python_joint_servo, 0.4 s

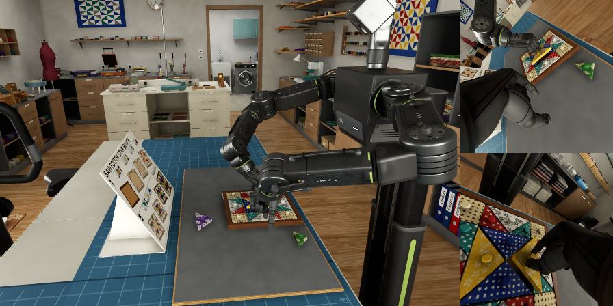R joints 77 11 -104 71 121 -73 -100, 430 31 64, 0 0 -100, -87 50 0, 3, tips 13 28 105, 13 50 106, 6 37 55, -8 33 50, -18 33 45. L joints 75 70 -89 96 119 -62 -72, 464 290 140, 0 0 -100, -6 100 0, 24, tips 12 -14 105, 13 -64 105, 5 -37 62, -8 -34 56, -18 -33 50. Torso joints 883. Base. Camera 636 1031 597, -9 -94 -33, -99 10 -2
right.servo_j([1.340, 0.187, -1.809, 1.236, 2.117, -1.272, -1.742])
right.gripper.move(0.003)
right.move_thumb(0.013, 0.028, 0.105)
right.move_index(0.013, 0.050, 0.106)
right.move_middle(0.006, 0.037, 0.055)
right.move_ring(-0.008, 0.033, 0.050)
right.move_little(-0.018, 0.033, 0.045)
left.servo_j([1.307, 1.213, -1.550, 1.673, 2.078, -1.078, -1.261])
left.gripper.move(0.024)
left.move_thumb(0.012, -0.014, 0.105)
left.move_index(0.013, -0.064, 0.105)
left.move_middle(0.005, -0.037, 0.062)
left.move_ring(-0.008, -0.034, 0.056)
left.move_little(-0.018, -0.033, 0.050)
torso.move(0.883)
base.move(0.000, 0.000, 0.000)

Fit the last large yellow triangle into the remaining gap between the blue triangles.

right.servo_j([1.340, 0.174, -1.817, 1.226, 2.122, -1.274, -1.754])
right.gripper.move(0.000)
right.move_thumb(0.013, 0.036, 0.102)
right.move_index(0.014, 0.042, 0.103)
right.move_middle(0.006, 0.037, 0.054)
right.move_little(-0.017, 0.033, 0.045)
left.servo_j([1.308, 1.214, -1.549, 1.673, 2.079, -1.079, -1.262])
left.move_ring(-0.008, -0.034, 0.055)
